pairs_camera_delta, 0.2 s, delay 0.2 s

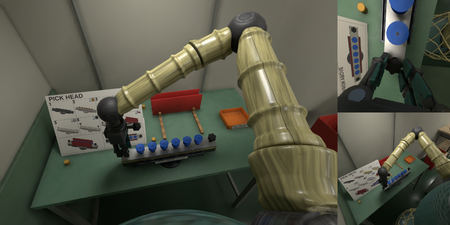R -192 157 702, -1 72 69, -1 69 -72, 34. Base. Head -22 44. Camera 1575, 0 -72 -70

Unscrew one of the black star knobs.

position x=+0 y=+1 z=+0 rotation rx=+0.5 ry=-8.4 rz=-8.9 grip=+17 | base forward=+0 left=+0 turn_left=+0.0
